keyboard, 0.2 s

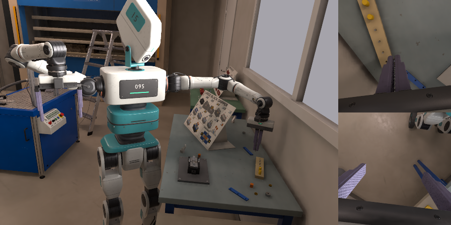R -410 353 887, 0 100 0, 90 0 43, 128. L 509 589 1155, 1 100 -1, -88 1 47, 4. Base. Camera 678, 2 33 94, 100 -6 0

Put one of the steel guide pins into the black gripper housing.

L> a52 r5 s12 e11 x4
